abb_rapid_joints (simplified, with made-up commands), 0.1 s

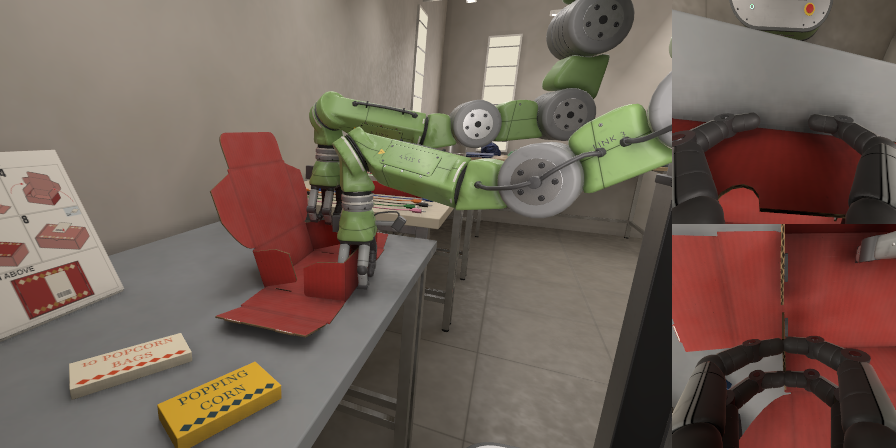R joints -8 9 62 29 41 -121 -36, 584 -127 74, 3 0 -100, 7 100 0, 0, tips 18 -6 132, 18 7 133, -18 5 128, -18 -5 128. L joints -23 -4 50 54 47 -128 -20, 470 24 1, -5 0 -100, -1 100 0, 44, tips 18 30 131, 18 -31 131, -18 -30 130, -18 29 130. Torso joints 691. Base. Camera 344 706 300, 24 -94 -25, -97 -25 2
T_ROB_R: MoveAbsJ [-8.1,8.7,62.0,28.9,41.4,-121.2,-36.2], v10, fine, tool0;
T_ROB_R: g_MoveTo 0.0;
T_ROB_R: Set_thumb [17.7,-6.3,131.5];
T_ROB_R: Set_index [18.4,6.6,132.6];
T_ROB_R: Set_middle [-18.4,5.1,128.2];
T_ROB_R: Set_ring [-18.4,-5.4,127.9];
T_ROB_L: MoveAbsJ [-23.2,-4.1,49.5,54.0,47.0,-128.1,-20.1], v10, fine, tool0;
T_ROB_L: g_MoveTo 44.3;
T_ROB_L: Set_thumb [18.4,29.8,130.8];
T_ROB_L: Set_index [18.4,-30.5,131.0];
T_ROB_L: Set_middle [-18.4,-29.6,130.1];
T_ROB_L: Set_ring [-18.4,29.3,130.1];
Set_torso [691.2];
Set_base [0.0,0.0,0.0];

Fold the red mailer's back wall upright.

T_ROB_R: MoveAbsJ [-8.3,7.8,64.1,25.2,45.1,-126.2,-33.4], v200, fine, tool0;
T_ROB_R: Set_thumb [18.1,12.5,114.7];
T_ROB_R: Set_index [18.4,-21.7,106.2];
T_ROB_R: Set_middle [-18.4,-20.6,108.3];
T_ROB_R: Set_ring [-18.4,20.2,108.6];
T_ROB_L: MoveAbsJ [-22.7,-1.6,47.4,50.6,47.4,-127.7,-19.8], v150, fine, tool0;
T_ROB_L: g_MoveTo 45.0;
T_ROB_L: Set_index [18.4,-31.2,131.2];
T_ROB_L: Set_middle [-18.4,-37.1,136.0];
T_ROB_L: Set_ring [-18.4,38.3,135.1];
Set_torso [690.0];
Set_base [-0.1,0.1,0.0];
